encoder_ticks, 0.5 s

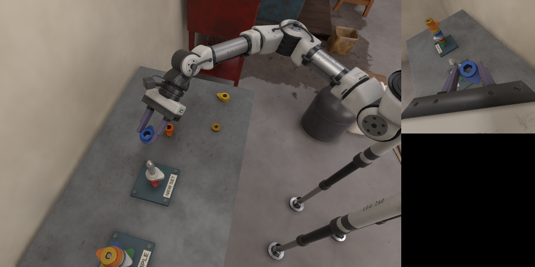R joints 24 94 -86 91 -63 45 -29, 759 384 194, 3 79 -61, 100 -3 0, 43. Torso joints 597. Base. Camera 448 601 753, 29 -46 -84, -82 -58 4
2316,3121,1064,3082,1331,2565,1715,43,597,0,0,2048

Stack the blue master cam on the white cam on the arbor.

2201,3060,1127,2956,1423,2744,1481,33,597,0,0,2048
